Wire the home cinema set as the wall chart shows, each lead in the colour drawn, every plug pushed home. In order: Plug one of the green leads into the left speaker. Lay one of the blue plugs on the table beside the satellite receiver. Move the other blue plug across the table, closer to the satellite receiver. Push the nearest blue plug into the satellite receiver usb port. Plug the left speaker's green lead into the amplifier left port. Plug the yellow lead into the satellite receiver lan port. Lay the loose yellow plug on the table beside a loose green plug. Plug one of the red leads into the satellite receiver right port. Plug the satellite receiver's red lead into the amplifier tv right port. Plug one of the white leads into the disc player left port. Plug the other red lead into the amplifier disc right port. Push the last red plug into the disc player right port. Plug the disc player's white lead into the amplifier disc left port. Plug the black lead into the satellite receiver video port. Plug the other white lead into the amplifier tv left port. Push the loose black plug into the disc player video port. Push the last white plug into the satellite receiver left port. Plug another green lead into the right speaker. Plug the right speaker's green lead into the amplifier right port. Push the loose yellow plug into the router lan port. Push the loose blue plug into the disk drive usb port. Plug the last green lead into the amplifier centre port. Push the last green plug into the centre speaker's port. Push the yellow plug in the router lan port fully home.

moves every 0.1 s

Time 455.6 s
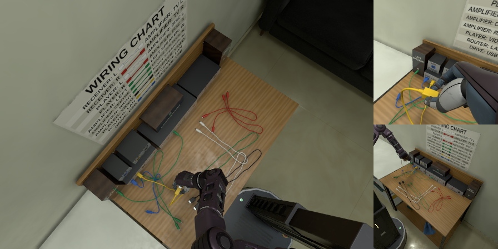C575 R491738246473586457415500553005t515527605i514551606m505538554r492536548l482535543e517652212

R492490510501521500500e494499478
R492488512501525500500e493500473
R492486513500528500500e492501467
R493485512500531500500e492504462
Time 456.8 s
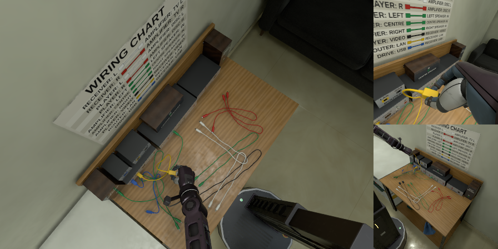C575 R488721261451586515529500596004t514528605i514550605m505538553r492536547l482535543e518645180

R503494497500525500500
R492503488500522499500e501499502
R482515477500518499500e486520484
R480527465500516499500e480534470
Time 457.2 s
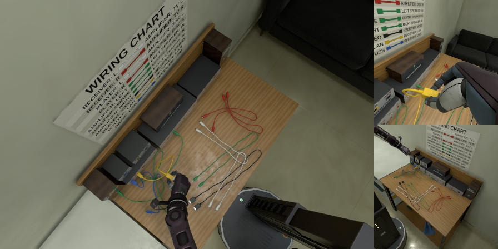C575 R484724255459586529557500582004t514527605i515550605m505538553r492536547l482535543e519644179

R484534457500516500500e481540463
R492539452500516500500e486544460
R500543450499515500500e491545461
R508546447499515500500e498545460
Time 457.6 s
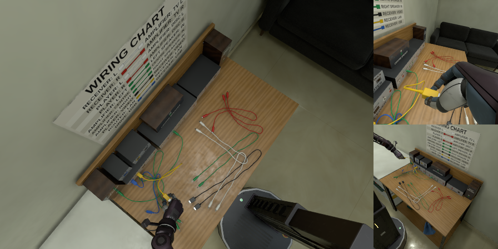C575 R481742235467586538575499567004t514527605i515550605m505538553r492536547l482535543e513663162

R515548443499515500500t503519493e505546457
R522550439499515501500e512545457
R529550438499514501500e518541460
R534546441500512500500e522536464
